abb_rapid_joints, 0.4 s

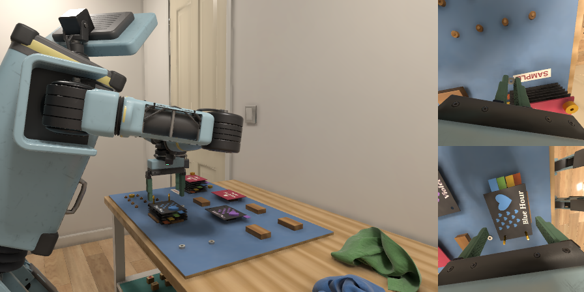R joints 105 15 -94 114 79 -88 11, 359 1 81, 0 0 -100, -100 2 0, 100. L joints 107 43 -99 100 82 -78 34, 500 220 47, 0 1 -100, 42 91 1, 13. Torso joints 427. Base. Camera -22 -947 358, 52 85 -11, 85 -52 1
T_ROB_R: MoveAbsJ [105.1,14.8,-93.9,114.3,79.0,-87.8,11.1], vmax, fine, tool0;
T_ROB_R: g_MoveTo 100.2;
T_ROB_L: MoveAbsJ [107.4,43.0,-98.6,100.4,82.0,-78.3,33.7], vmax, fine, tool0;
T_ROB_L: g_MoveTo 13.0;
Set_torso [426.8];
Set_base [0.0,0.0,0.0];

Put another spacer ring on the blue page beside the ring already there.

T_ROB_R: MoveAbsJ [105.9,31.7,-94.8,124.4,78.4,-86.1,4.5], vmax, fine, tool0;
T_ROB_R: g_MoveTo 59.2;
T_ROB_L: MoveAbsJ [110.3,36.6,-98.6,109.0,83.3,-80.9,31.3], vmax, fine, tool0;
T_ROB_L: g_MoveTo 0.0;
Set_torso [426.0];
Set_base [0.0,-0.1,0.0];
